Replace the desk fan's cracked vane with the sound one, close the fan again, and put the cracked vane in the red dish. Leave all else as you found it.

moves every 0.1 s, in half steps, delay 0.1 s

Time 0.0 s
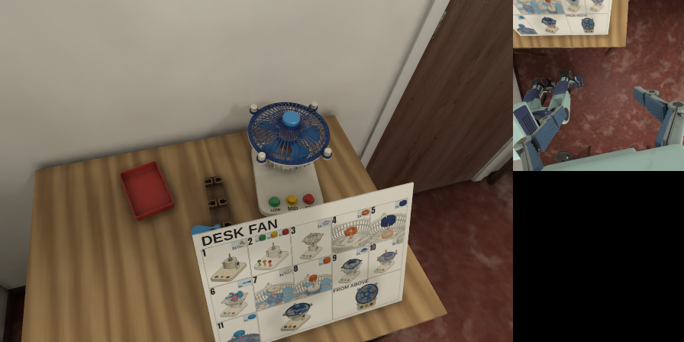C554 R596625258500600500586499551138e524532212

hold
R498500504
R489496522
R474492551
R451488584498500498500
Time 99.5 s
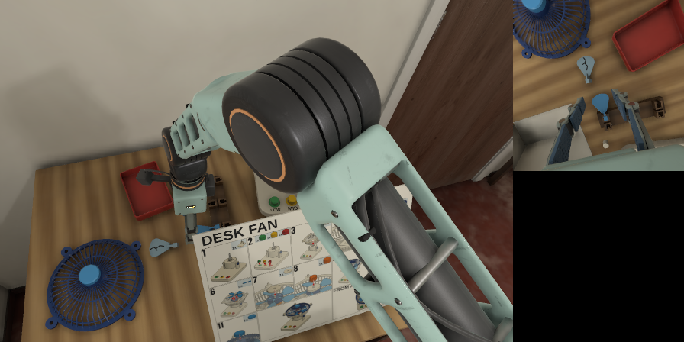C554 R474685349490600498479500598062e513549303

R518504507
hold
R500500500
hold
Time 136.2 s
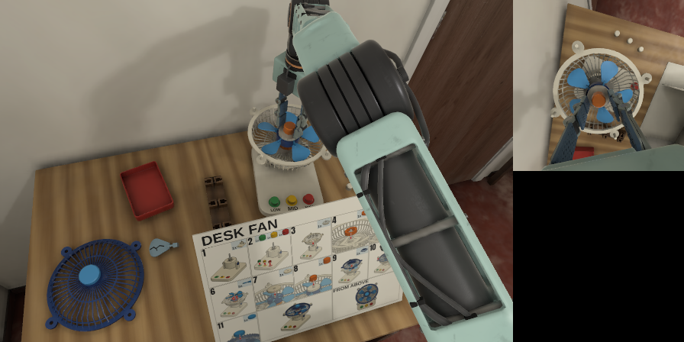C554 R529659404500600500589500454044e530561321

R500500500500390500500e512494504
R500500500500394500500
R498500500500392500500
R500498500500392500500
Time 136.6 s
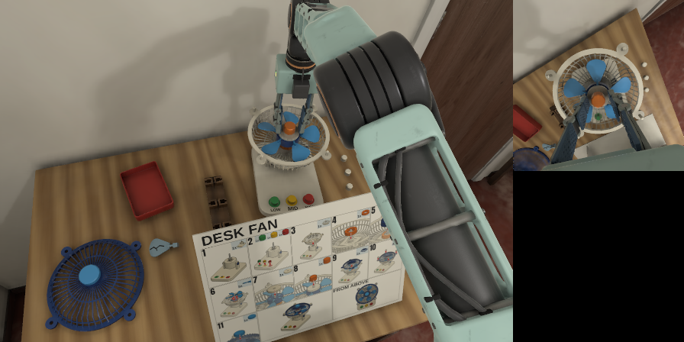C554 R529659404501600500594499534044e533559321

R500500500498390500500
R500500498498394500500
R500500500500392502500e518492503
R500500500500392502500
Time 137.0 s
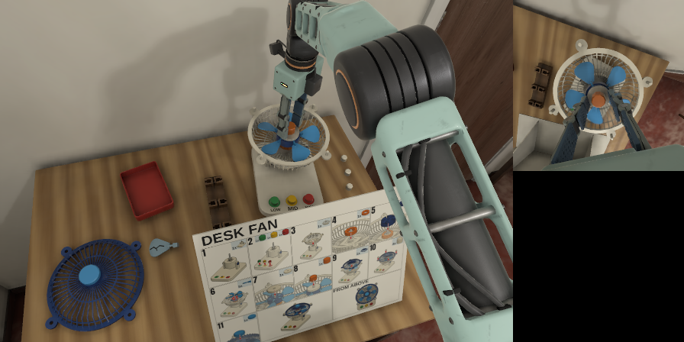C554 R529659404500600500549500587044e538558322

R500500500500392500500
R500500500500392500500
R500500500500394500500
R502500500500392500500
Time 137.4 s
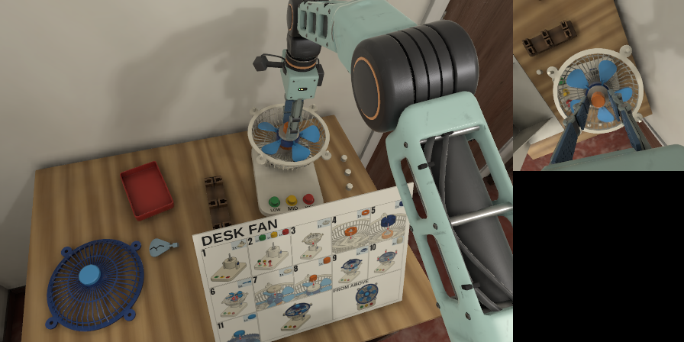C554 R529659404500600501459499591044e543556323

R500500500498394502500
R500500500498392502500e518502505
R500500500500394500500
R498500498500406500500
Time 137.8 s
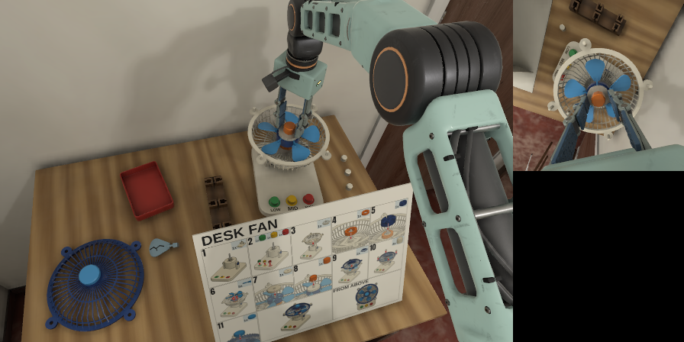C554 R529659404500600500409500542044e547556324

R500500500500424500500
R500500500500456502500
R500500500500484502460
R502500500500498500460
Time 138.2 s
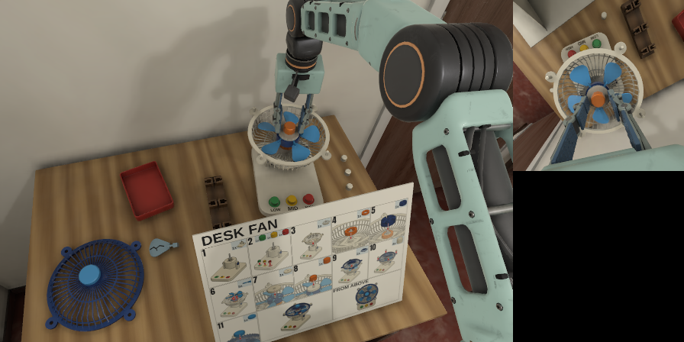C554 R529659404499600500400499497044e550556325

R500500500500502500460
R500500500500502500468
R500500500500500500500
hold
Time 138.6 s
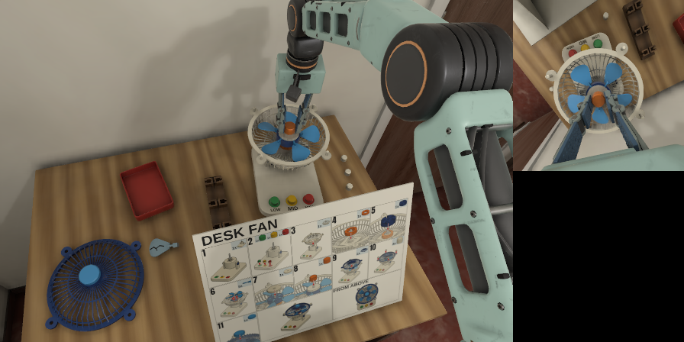C554 R529659404500600500400500497028e550556325

R500500500500506500500
R500502500500532500500
R500504500500562500500
R500504500500586500500
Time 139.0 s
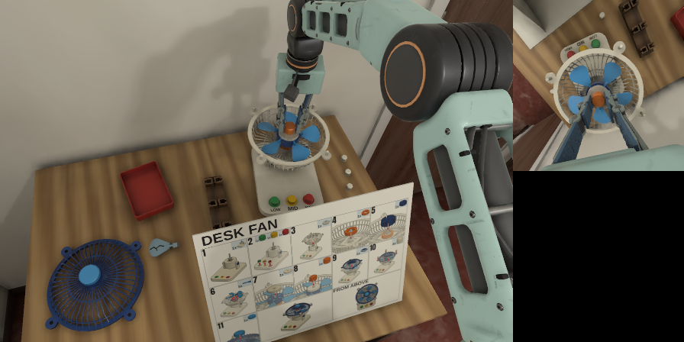C554 R529659404499600500401499514028e548556325

R500504500500602498500
R500504500500606498500
R500504500500606498500
R500504500500608498500
